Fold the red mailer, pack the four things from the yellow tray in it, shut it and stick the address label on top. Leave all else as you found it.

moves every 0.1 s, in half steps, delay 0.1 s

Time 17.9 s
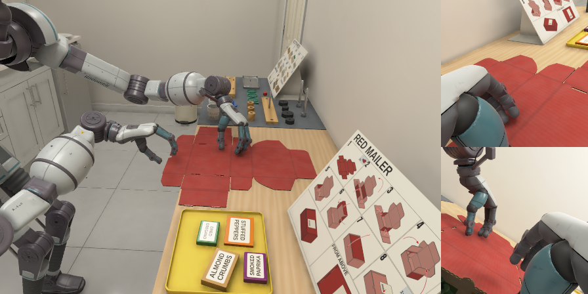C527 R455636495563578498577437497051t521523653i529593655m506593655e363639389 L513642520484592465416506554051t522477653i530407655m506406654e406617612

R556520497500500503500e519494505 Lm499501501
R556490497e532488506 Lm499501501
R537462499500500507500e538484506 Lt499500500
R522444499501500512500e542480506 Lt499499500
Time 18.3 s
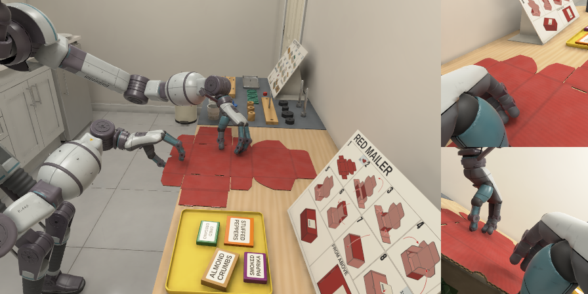C527 R464641495564577498577436497052t521522653i529593655m506593655e365639391 L513642519484593466416506554051t522478653i530407655m506407654e407617612

R523440497501500514500
R533444497499500516500t500505500 Lm499501501
R546448498499500516500 Lt498501501
R556456497501500514500t501507499e556470517 Lt497501501
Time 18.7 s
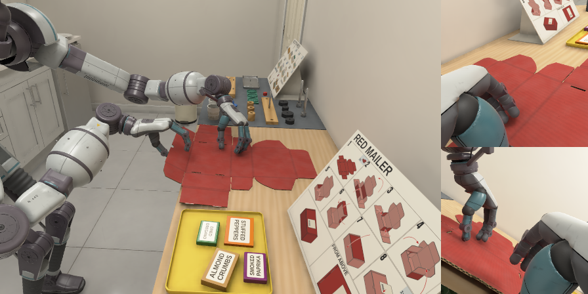C527 R468629495556583498583444497055t521519654i529593655m506593655e375635393 L513642520484593466416505554050t523476653i530407655m506406655e407617612

R564472499501500514500t501508499e553470517
R570484499501500514500t502510499e547474519 Lt496502500
R572500498500500513500e539480521
R569512498500500513500t503510499e532484518 Lt496502500m500501500
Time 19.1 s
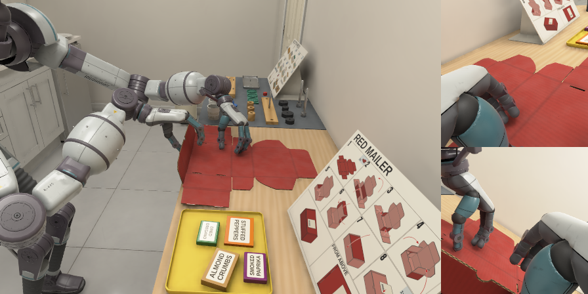C527 R480623495547588499588453497054t520519653i529593655m506593655e386629397 L513641520484593466416505554049t523476653i530407655m505407655e407617612

R559522498501500512500t503510499e522490516 Lt496502500
R548528496502500509500t503510499e514494512
R539534495502500509500t502509499
R532536498502500509500 Lt496502500m500500501
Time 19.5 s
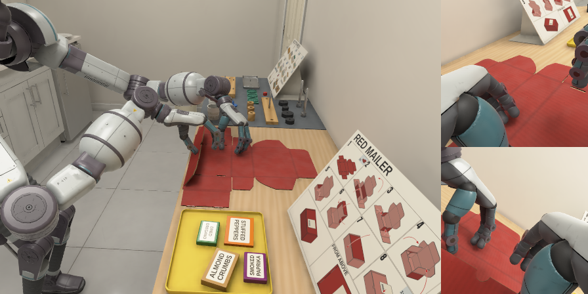C527 R491627494539592499592461497050t522523653i529593655m506593655e391626400 L513642519485593465416506553050t522477653i530407655m505407654e406618612

R522528499
Rt502507499 Lt496502500
R512522499499502498500 Lm501501501
Rt502507500 Lt496504500
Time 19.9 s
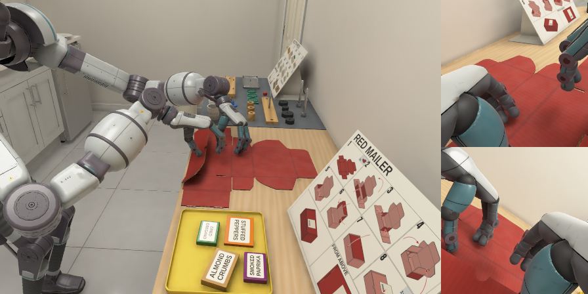C527 R493629494534594500594466497050t521523653i529593655m506593655e392626402 L512642519486593465416507553049t521476653i530407655m505406654e406618612

hold
Rt502507500
Lt496504501
Lt496505501m500501502
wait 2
Rt502506500
Lt496505500m499499501
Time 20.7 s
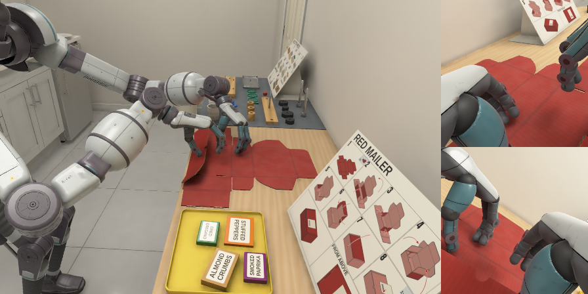C527 R494629494533594500594467496050t521523653i529593655m506593655e393626402 L513642519486593465416507553049t521476654i530407655m506408655e406618612

Lt496506500
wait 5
Lt497507500m500498500
Rt503506500
hold
hold
Lt497508500
hold
